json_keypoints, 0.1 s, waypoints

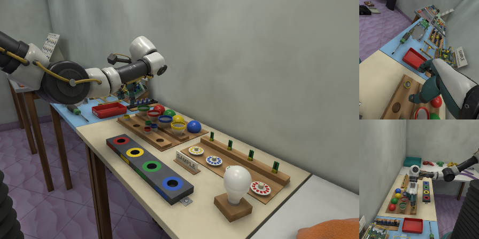R 575 -171 105, -1 0 -100, 36 93 0, 74, tips 15 2 125, 23 90 125, 6 93 125, -10 40 66, -21 39 60. Base. Camera -51 -738 372, 82 42 -39, 48 -88 4
{"arm": {"points": [575.4, -171.7, 224.6, 557.8, -215.3, 104.5, 591.5, -127.3, 104.6], "thumb": [15.1, 1.9, 124.5], "index": [23.2, 89.6, 125.4], "middle": [6.1, 92.7, 125.4], "ring": [-9.9, 39.8, 66.5], "little": [-21.5, 38.6, 60.3]}, "base": [0.0, 0.0, 0.000]}

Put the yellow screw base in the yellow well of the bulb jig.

{"arm": {"points": [574.5, -171.5, 195.6, 562.4, -203.3, 75.5, 587.5, -139.3, 75.7], "thumb": [15.1, 14.0, 124.5], "index": [23.2, 77.6, 125.4], "middle": [6.1, 80.4, 125.4], "ring": [-9.8, 39.6, 67.4], "little": [-21.1, 38.5, 60.8]}}
